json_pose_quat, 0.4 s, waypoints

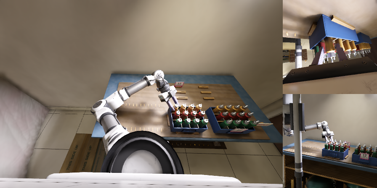R 567 -206 908, -55 -54 -64, 70 -71 0, 39. Base. Camera 245 1 1451, 61 1 -79, 2 -100 0
{"arm": {"position": [0.567, -0.206, 0.908], "rotation": [0.159, 0.838, 0.344, -0.392], "gripper": 0.039}, "base": [0.000, 0.000, 0.000]}

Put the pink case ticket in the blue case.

{"arm": {"position": [0.606, -0.193, 0.934], "rotation": [0.147, 0.839, 0.383, -0.357]}}
